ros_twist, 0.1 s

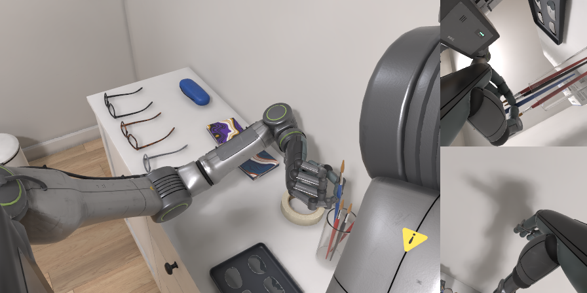R 671 48 741, 16 3 -99, 99 3 16, 114, tips 18 -13 147, 25 124 148, 5 125 149, -15 125 145, -33 123 122. L 674 122 200, 34 -94 1, 94 34 -1, 0, tips 21 -44 128, 22 -64 130, 8 -53 75, -12 -51 67, -26 -50 61. Camera 211 -169 783, 38 63 -67, 86 -51 0

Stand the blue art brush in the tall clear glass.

right_twist: {linear: {x: 0.000, y: 0.000, z: 0.000}, angular: {x: 0.00, y: 0.00, z: 0.00}}
right_gripper: {position: 0.114}
right_thumb: {thumb_x: 0.000, thumb_y: 0.000, thumb_z: 0.000}
right_index: {index_x: 0.000, index_y: 0.000, index_z: 0.000}
right_middle: {middle_x: 0.000, middle_y: 0.000, middle_z: 0.000}
right_ring: {ring_x: 0.000, ring_y: 0.000, ring_z: 0.000}
right_little: {little_x: 0.000, little_y: 0.000, little_z: 0.000}
left_twist: {linear: {x: -0.001, y: -0.002, z: -0.062}, angular: {x: 0.00, y: 0.00, z: 0.00}}
left_gripper: {position: 0.000}
left_thumb: {thumb_x: 0.000, thumb_y: 0.000, thumb_z: 0.000}
left_index: {index_x: 0.000, index_y: 0.000, index_z: 0.000}
left_middle: {middle_x: 0.000, middle_y: 0.000, middle_z: 0.000}
left_ring: {ring_x: 0.000, ring_y: 0.000, ring_z: 0.000}
left_little: {little_x: 0.000, little_y: 0.000, little_z: 0.000}
